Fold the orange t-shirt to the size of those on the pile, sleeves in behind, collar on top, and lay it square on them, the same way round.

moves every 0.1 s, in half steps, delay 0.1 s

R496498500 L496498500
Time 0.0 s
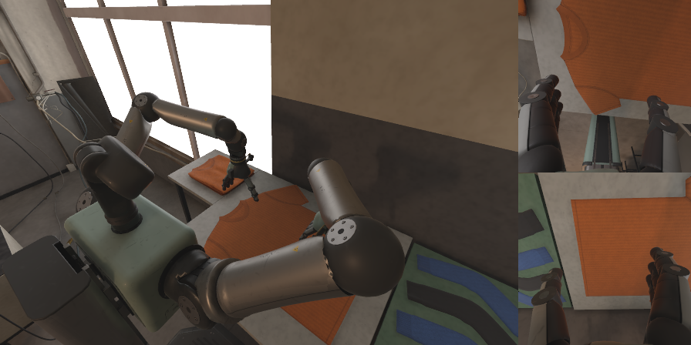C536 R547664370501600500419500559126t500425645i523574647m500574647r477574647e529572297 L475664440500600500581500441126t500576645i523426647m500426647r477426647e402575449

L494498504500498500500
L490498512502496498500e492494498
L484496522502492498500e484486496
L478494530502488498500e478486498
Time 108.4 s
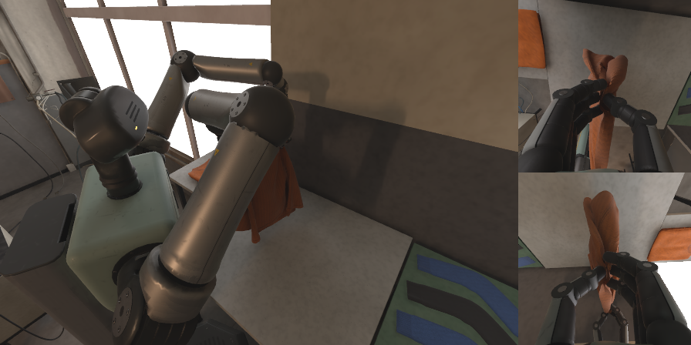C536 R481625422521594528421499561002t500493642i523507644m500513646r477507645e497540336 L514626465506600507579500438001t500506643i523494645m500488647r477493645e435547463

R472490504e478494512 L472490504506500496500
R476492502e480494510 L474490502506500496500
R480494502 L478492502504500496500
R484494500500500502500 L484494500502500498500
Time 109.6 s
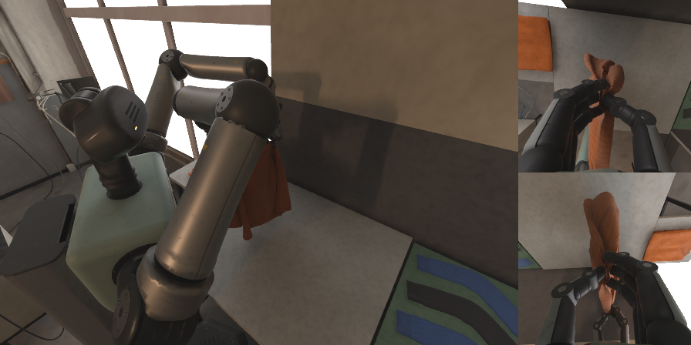C536 R474623424520594528421499561002t500493642i523507644m500513646r477507645e493539339 L507624467509599511579500438001t500506643i523495645m500487647r477494645e427547466

Li500501500r500501500
Lt500494497m500509497
Lr500502499
Lt500493497i500501500
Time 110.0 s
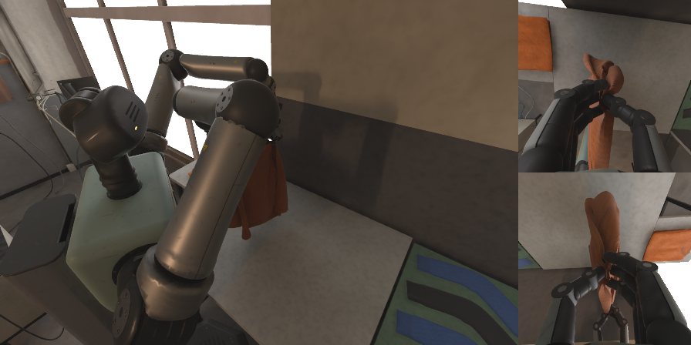C536 R474623424520594528421499561002t500493642i523507644m500513646r477507645e493539339 L508624467509599511579500438001t500506643i523496645m500487647r477495645e427547465

hold
hold
hold
hold
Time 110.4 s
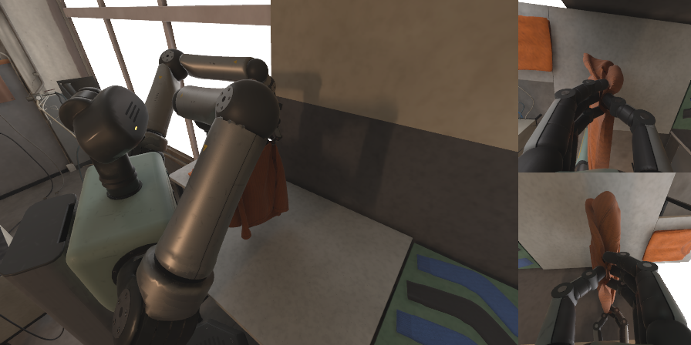C536 R474623424520594528421499561002t500493642i523507644m500513646r477507645e493539339 L508624467509599511579500438001t500506643i523497645m500487647r477495644e427547465

B497501500
B490505500
B478510500
R490496496500500498500 B467514500
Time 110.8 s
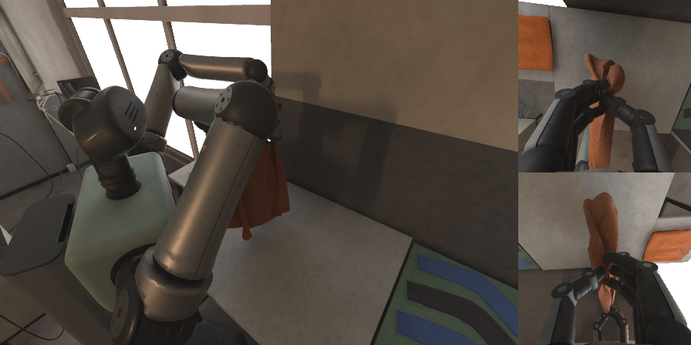C536 R471624424519594528421498561002t500493642i523507644m500513646r477507645e488539339 L504624467508599512579500438001t500506643i523497645m500487647r477495644e422547466

B458518501
B450522501
R498498498 B444525500
B443525500
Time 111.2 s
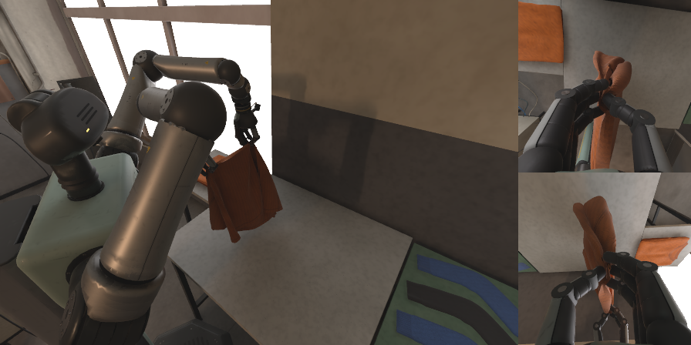C536 R445623424520594528421499561002t500493642i523507644m500513646r477507645e464539339 L479624467509599512579500438001t500506643i523497645m500487647r477495644e398547466

L504500498 B443525501
B444524501
B447523500
B455520500
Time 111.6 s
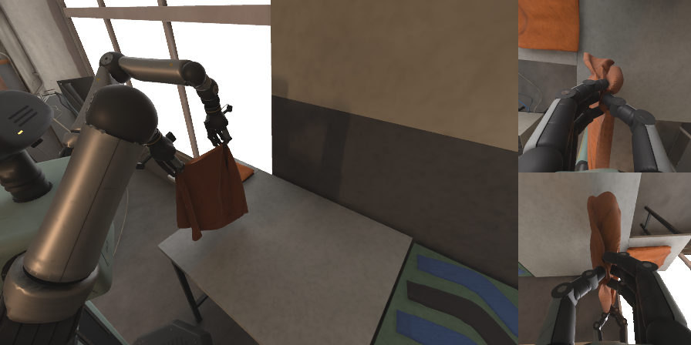C536 R419623424520594528421499561002t500493642i523507644m500513646r477507645e438539338 L452624467509599511579500439001t500506643i523497645m500487647r477495644e373547465

B462517501
B472512501
B484507500
B494504500
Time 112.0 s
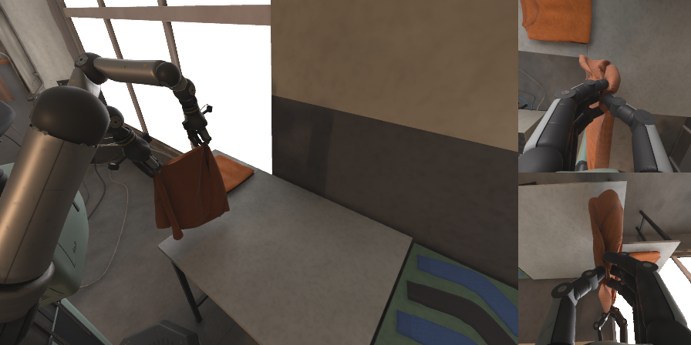C536 R404623424521594528421500561002t500493642i523507644m500513646r477507645e425539338 L438624467509599511579500439001t500506643i523497645m500487647r477495644e359547465

B496508500
B491517499
B484528499
B478538500
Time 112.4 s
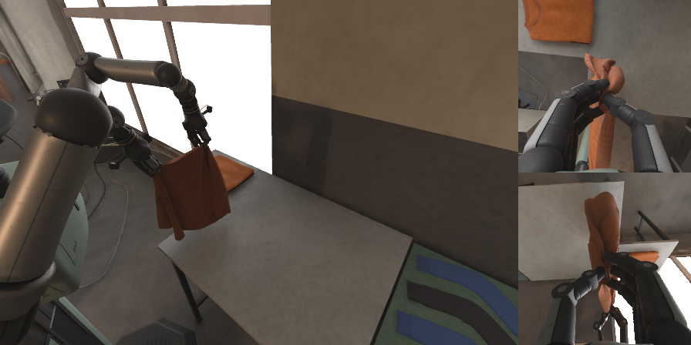C536 R402623427519594528421498561002t500493642i523507644m500513646r477507645e418539343 L435624471508599512579501438001t500506643i523497645m500487647r477496644e352547470

B473545500
B470551500
B469554500
B470555499
